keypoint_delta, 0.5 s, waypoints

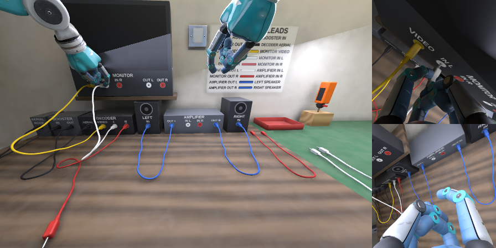R 79 -23 315, -26 76 60, 30 65 -69, 0, tips 0 18 96, 15 0 123, 0 -16 68, -15 0 123. L -312 18 481, -1 78 63, 0 -63 78, 0, tips 0 -18 96, 10 0 121, 0 16 68, -10 0 122. Base. Head 0 20. Camera 1061, 0 34 94, 100 0 0

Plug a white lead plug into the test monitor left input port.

R501501501t500506489i500500500m500499509r500500500 L499501510500499500500499500t500494489i484500490m500500510r518500489 B500500500
